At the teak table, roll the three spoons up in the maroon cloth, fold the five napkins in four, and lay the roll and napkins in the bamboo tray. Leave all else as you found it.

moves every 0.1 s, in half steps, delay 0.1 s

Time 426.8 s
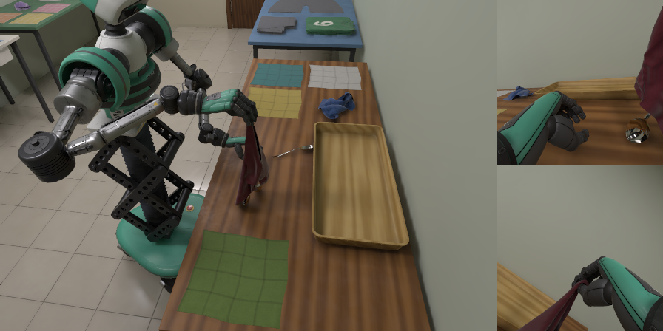C542 R497630448570571495571429495000t515555618i525554625m504555625r488549622l473552609e375627406 L500711494552571452415543471020t514471624i521436626m504436625r488436621l472434609e438677593

L484494448482488505500t500501500i500499500m500499500r500499500l500499500
L486494451484490504500t500506500i500494500m500494500r500494500l500494500
L486496451486490503500t500502500i500499500m500499500r500499500l500499500
L490496455488492502500t500507500i500493500m500493500r500493500l500493500e492498450
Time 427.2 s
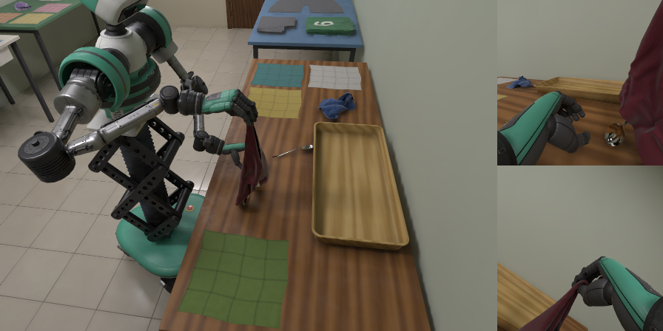C542 R497630448570571495571429495000t515555618i525554625m504555625r488549622l473552609e375627406 L497710483555566448417537459029t515475624i521431626m504431625r488431621l472428609e434680581

L490496460489494501500t500501500i500499500m500499500r500499500l500499500e496494454
L491496466492496502500t500506500i500494500m500494500r500494500l500494500e501492463
L491498471494496501500t500510500i500490500m500491500r500491500l501492500e504490469
L497502477498498501500t500511500i500489500m500489500r500489500l500489500e508488473
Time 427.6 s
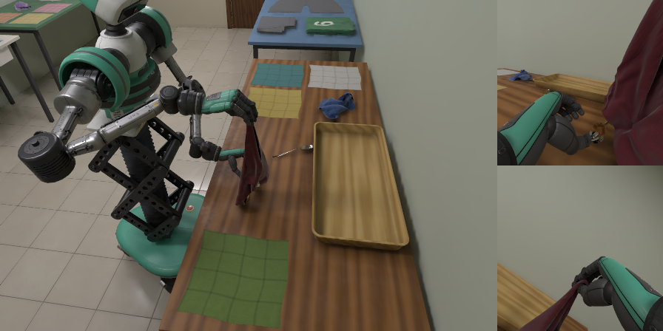C542 R497630448570571495571429495000t515555618i525554625m504555625r488549622l473552609e375627406 L495709475557562446418533453038t515480625i521427626m504426625r488426621l472424609e433679572

L503506480e510486477
L509510479l500497500e515482476
L514516479e517480473
L518520479e512482471
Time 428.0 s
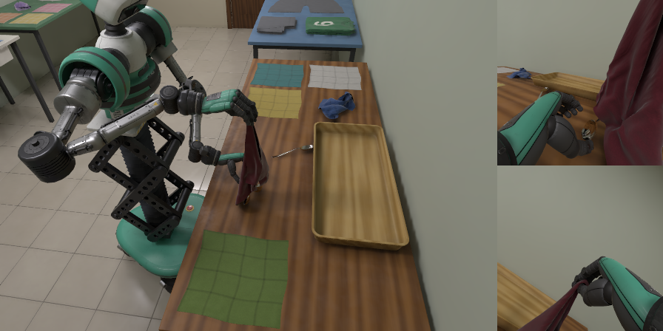C542 R497630448570571495571429495000t515555618i525554625m504555625r488549622l473552609e375627406 L496710470557562446419532451059t515490625i521416626m504416625r488415621l472413609e435676567

L520522483e503486471
L519520485
L516516487
L513514491
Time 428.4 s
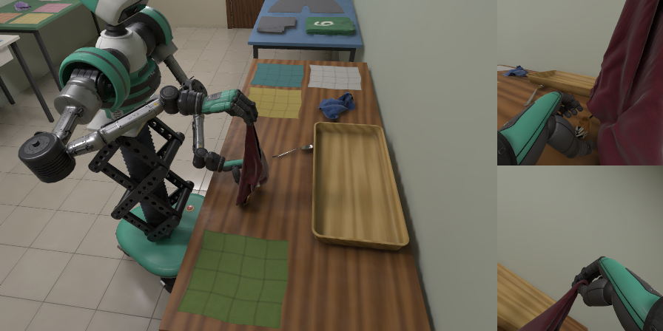C542 R497630448570571495571429495000t515555618i525554625m504555625r488549622l473552609e375627406 L500715466557562446419532452060t515491625i521416626m504416625r488415621l472413609e436673561

L508510494
hold
L502500499
hold
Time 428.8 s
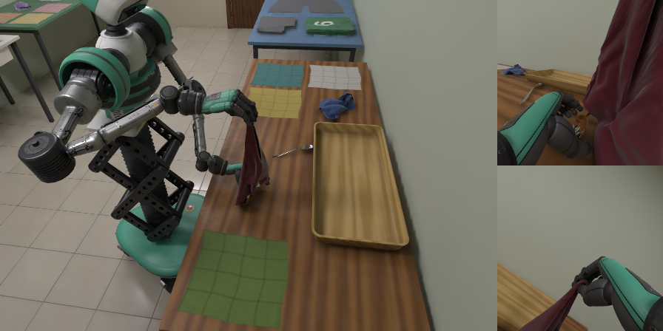C542 R497630448570571495571429495000t515555618i525554625m504555625r488549622l473552609e375627406 L502717465557562446419532452060t515491625i521416626m504416625r488415621l472413609e436672558

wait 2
Lt500499500i500499500r500504500l500503500
Lt500494500i500502500m500501500
Lt500497500i500501500m500502500r500502500l500502500
Lt500497500m500501500r500501500l500501500
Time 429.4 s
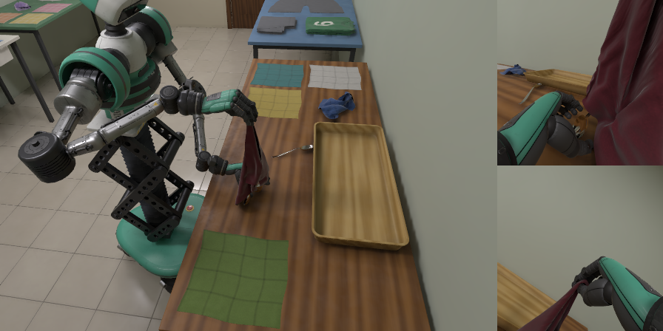C542 R497630448570571495571429495000t515555618i525554625m504555625r488549622l473552609e375627406 L502717465557562446419532452057t515488625i521416626m504416625r488418621l473416609e436672558

Lt501491499i500504499m500504499
Lt500499500i500500499m500501500
Lt500494500i500503500m500502500r500504500l500503500
Lt500502500i500502500m500501500r500502500l500502500
Lt500498500i500502500m500501500r500503500l500503500
Lt500492499i500505500m500503500
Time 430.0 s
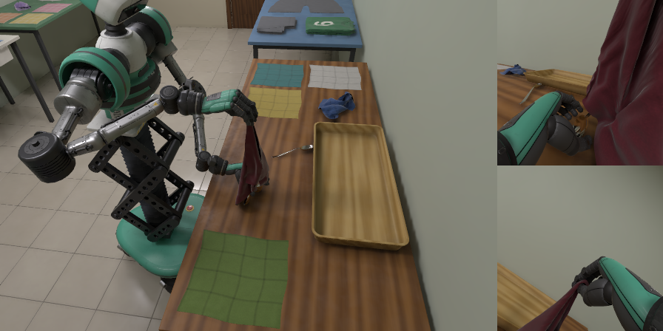C542 R497630448570571495571429495000t515555618i525554625m504555625r488549622l473552609e375627406 L502717465557562446419532452048t515482624i521420625m504419625r488421621l472419609e436672558

Lt500498500m500504500r500504500l500504500
Li500505500m500505500
Lt500502500i499500500m500499500
Lt500495500i500502500m500501500l500501500
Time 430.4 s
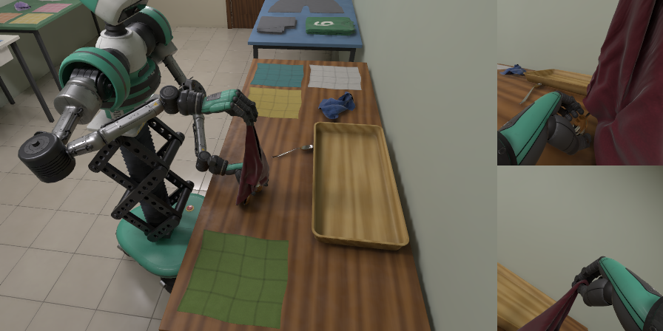C542 R497630448570571495571429495000t515555618i525554625m504555625r488549622l473552609e375627406 L502717465557562446419532452040t515480624i521425625m504424625r488424621l472423609e436672558

Lt500499500i500502500m500502500r500502500l500502500
Lt500498500i500505500m500505500r500504500l500504500
Lm500504500
Lt500501500i500499500m500499500
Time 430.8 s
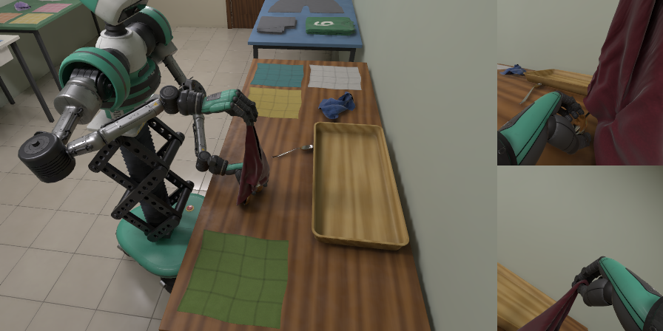C542 R497630448570571495571429495000t515555618i525554625m504555625r488549622l473552609e375627406 L502717465557562446419532452036t515477624i521428625m504426625r488427621l472425609e436672558

Lt500494499i500502500m500501500
Lt500499500i500501500m500502500
Lt500497500i500505500m500505500r500504500l500503500
hold
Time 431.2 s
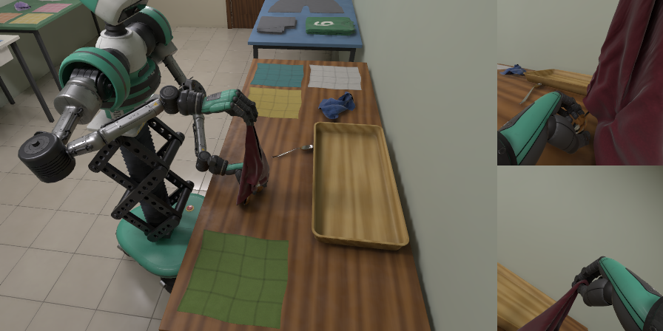C542 R497630448570571495571429495000t515555618i525554625m504555625r488549622l473552609e375627406 L502717465557562446419532452031t515475624i521430625m504428625r488429621l472427609e436672558

Lt500501500i501500500m500502500l500503500
Lt500494499i500502499r500504500l500504500
Lt501487497i500506498m500503499r499500500l500501500
Lt501483496i499509498m500504499r500499500
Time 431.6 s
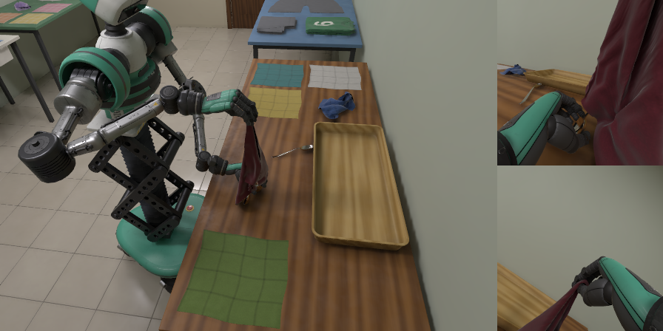C542 R497630448570571495571429495000t515555618i525554625m504555625r488549622l473552609e375627406 L502717465557562446419532452027t515473624i521433625m504430625r488434621l472431609e436672558

hold
Lm500503500
Lt500502501i500499501
Lt499507502i500497501
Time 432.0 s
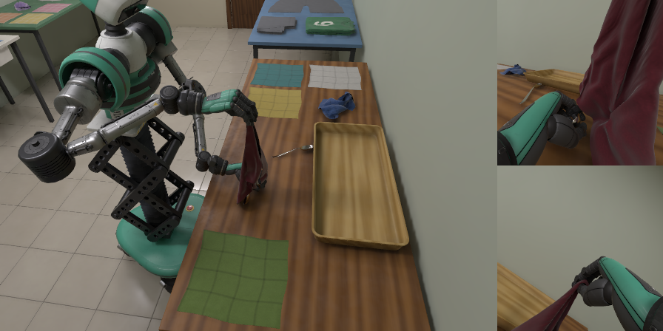C542 R497630448570571495571429495000t515555618i525554625m504555625r488549622l473552609e375627406 L502717465557562446419532452006t516458620i520441623m504434624r488432621l472431609e436672558

Lt499509502i501496501
Lt499513503i501494501m500498501
hold
hold
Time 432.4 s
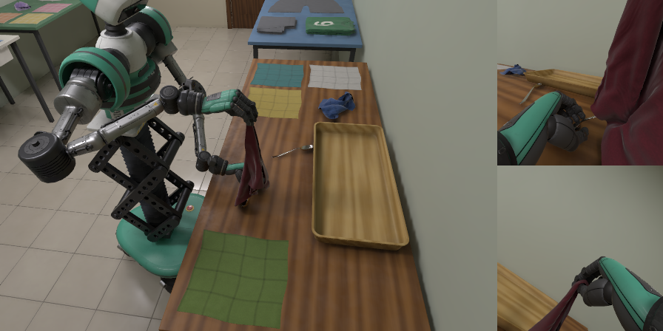C542 R497630448570571495571429495000t515555618i525554625m504555625r488549622l473552609e375627406 L502717465557562446419532452020t515470623i521435625m504434625r488432621l472431609e436672558

hold
hold
hold
hold
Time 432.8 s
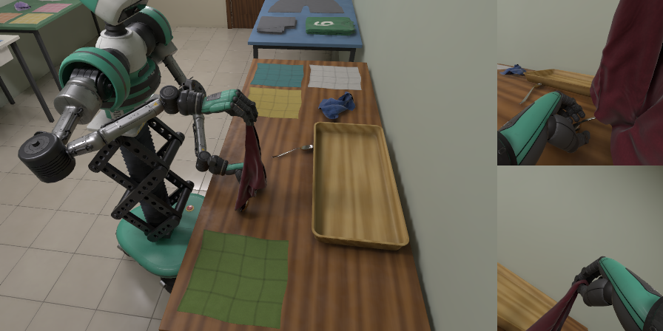C542 R497630448570571495571429495000t515555618i525554625m504555625r488549622l473552609e375627406 L502717465557562446419532452026t515474624i521433625m504433625r488432621l472431609e436672558

hold
hold
hold
hold
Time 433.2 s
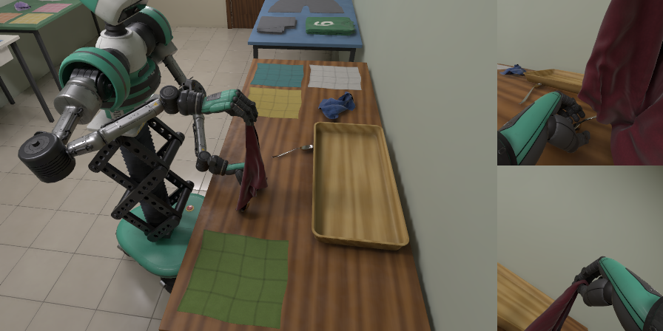C542 R497630448570571495571429495000t515555618i525554625m504555625r488549622l473552609e375627406 L502717465557562446419532452026t515474624i521433625m504433625r488432621l472431609e436672558

hold
hold
hold
hold
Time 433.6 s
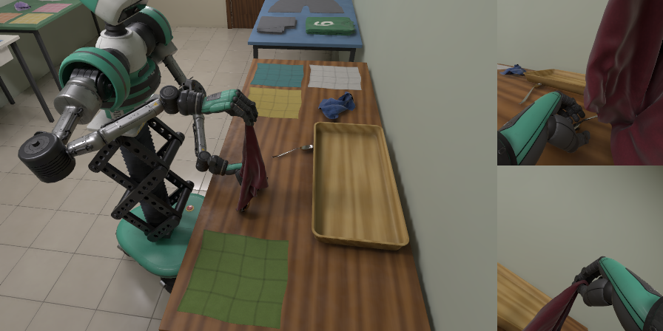C542 R497630448570571495571429495000t515555618i525554625m504555625r488549622l473552609e375627406 L502717465557562446419532452026t515474624i521433625m504433625r488432621l472431609e436672558

hold
hold
hold
hold
hold
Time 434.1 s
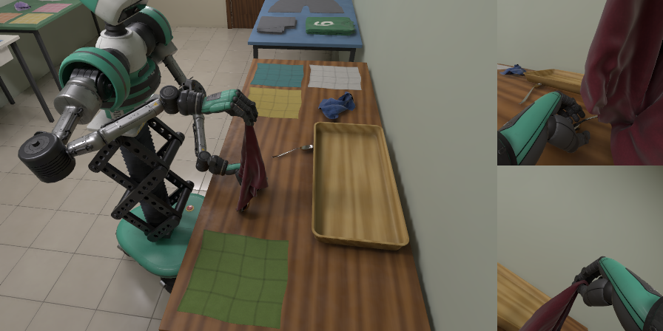C542 R497630448570571495571429495000t515555618i525554625m504555625r488549622l473552609e375627406 L502717465557562446419532452026t515474624i521433625m504433625r488432621l472431609e436672558

hold
hold
hold
hold
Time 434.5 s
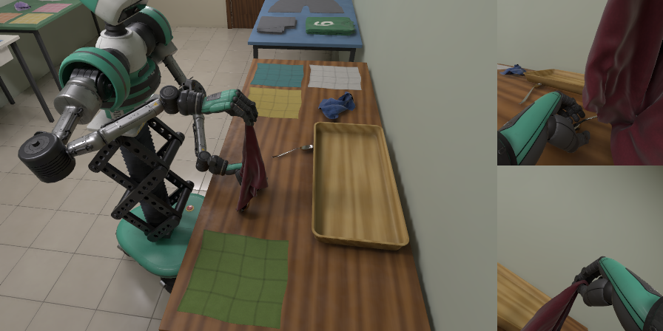C542 R497630448570571495571429495000t515555618i525554625m504555625r488549622l473552609e375627406 L502717465557562446419532452026t515474624i521433625m504433625r488432621l472431609e436672558

hold
hold
hold
hold
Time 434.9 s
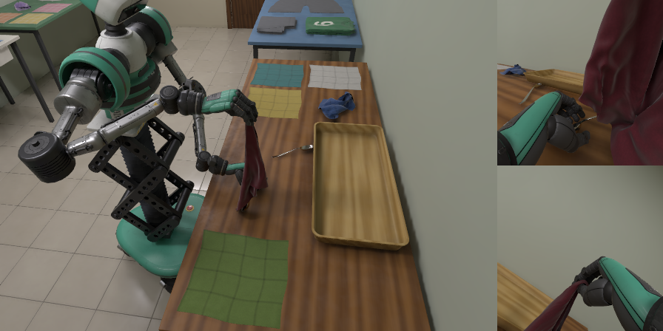C542 R497630448570571495571429495000t515555618i525554625m504555625r488549622l473552609e375627406 L502717465557562446419532452026t515474624i521433625m504433625r488432621l472431609e436672558

hold
hold
hold
hold
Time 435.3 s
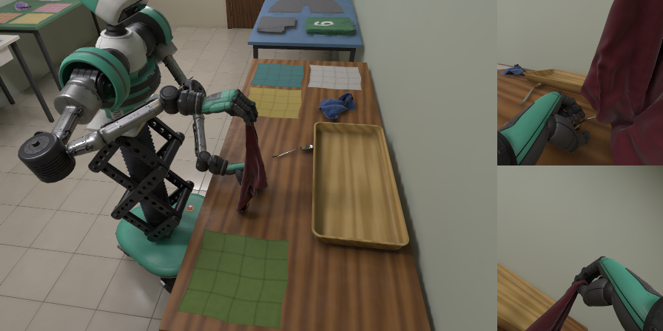C542 R497630448570571495571429495000t515555618i525554625m504555625r488549622l473552609e375627406 L502717465557562446419532452026t515474624i521433625m504433625r488432621l472431609e436672558

hold
hold
hold
hold
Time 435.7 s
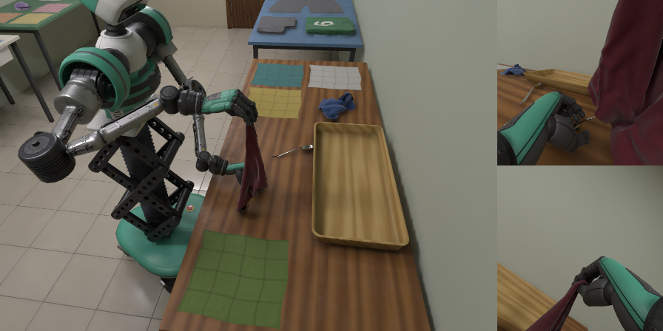C542 R497630448570571495571429495000t515555618i525554625m504555625r488549622l473552609e375627406 L502717465557562446419532452026t515474624i521433625m504433625r488432621l472431609e436672558

hold
hold
hold
hold
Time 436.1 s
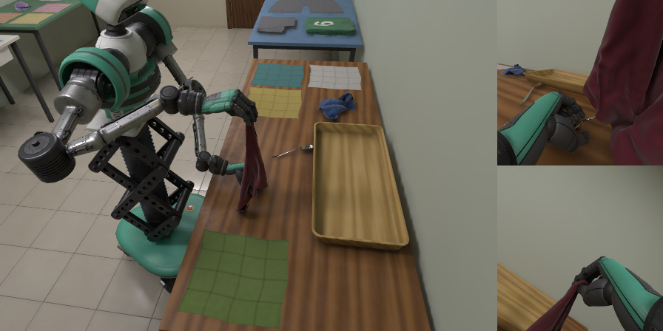C542 R497630448570571495571429495000t515555618i525554625m504555625r488549622l473552609e375627406 L502717465557562446419532452026t515474624i521433625m504433625r488432621l472431609e436672558

hold
hold
hold
hold
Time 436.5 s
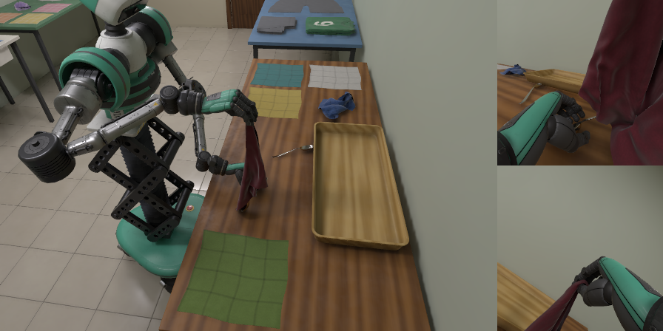C542 R497630448570571495571429495000t515555618i525554625m504555625r488549622l473552609e375627406 L502717465557562446419532452026t515474624i521433625m504433625r488432621l472431609e436672558

hold
hold
hold
hold
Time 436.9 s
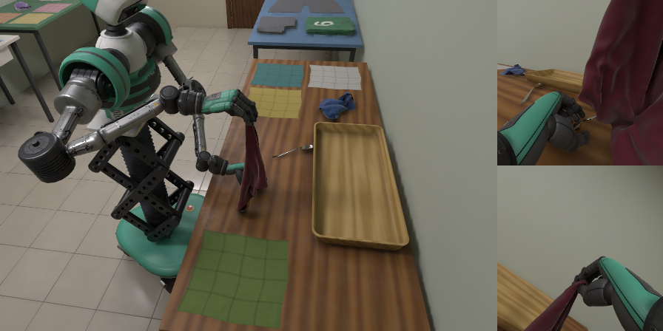C542 R497630448570571495571429495000t515555618i525554625m504555625r488549622l473552609e375627406 L502717465557562446419532452026t515474624i521433625m504433625r488432621l472431609e436672558

hold
hold
hold
hold
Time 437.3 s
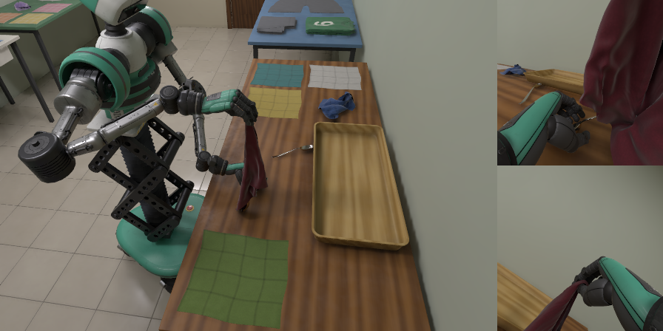C542 R497630448570571495571429495000t515555618i525554625m504555625r488549622l473552609e375627406 L502717465557562446419532452026t515474624i521433625m504433625r488432621l472431609e436672558

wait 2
R500498500 L499494503i500499500m500499500l500499500
R500496500 L498488505503502501500
R503494501499500498500 L497482508504504500500
R503492501500500496500 L497478511505506502500t500501500m500499500r500499500l500499500e520496526
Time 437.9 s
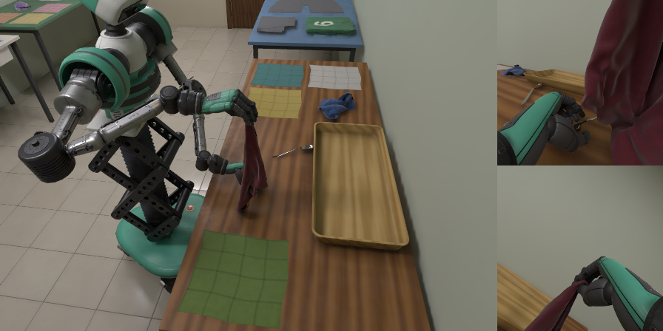C542 R497630448570571495571429495000t515555618i525554625m504555625r488549622l473552609e375627406 L502716465556563446418532452027t515474624i521433625m504432625r488432621l472430609e436672559

R504490500500500496500 L495478512507506501500e523496526
R504490500500500496500 L497480511508506503500e519496524
R506488499500500496500 L495486507511508503500e517496520
R506486499499500494500e505512502 L497486506515510503500i500499500r500501500l500501500e522490516
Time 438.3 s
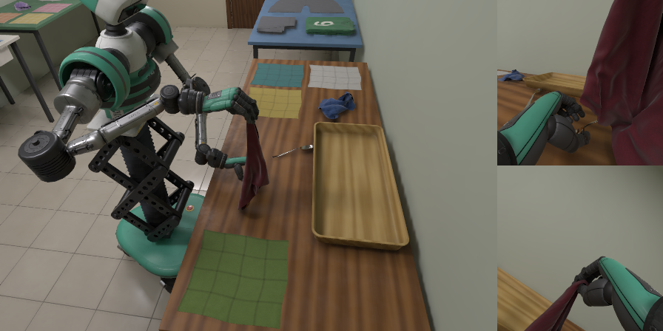C542 R498628448572569495569428495000t515555618i525554625m504555625r488549622l473552609e375626405 L501712468554566447416534457028t515475624i521432625m504432625r488431621l472429609e440672564

R506484499499500494500 L496490505521512505500t501495499i500501500m500502499e523488513
R506484499499500494500 L497490504526512507500t500499500m500501500
R506482499501500493500 L495490503529514508500t500497500i500501500m500501500
R507484501501500493500 L495488503531516508500t500501500
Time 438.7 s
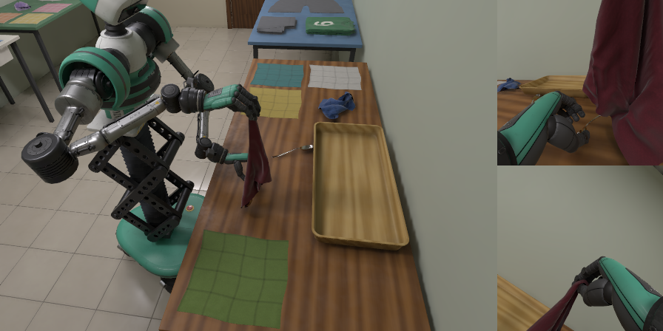C542 R500625447575566494566425496000t515555618i525553625m504555625r488549622l473552609e376628406 L500710469547574453412536468025t515472624i521433625m504433625r488432621l472430609e444670567

R509484500499500494500 L495490503534518509500t500497500i500501500m500501500
R508484498499500494500 L496490500537518510500t500501500r500501500l500501500
R508484498499500494500 L496492500539518509500t500498500
R506486499501500493500 L495490498536516508500t500501500
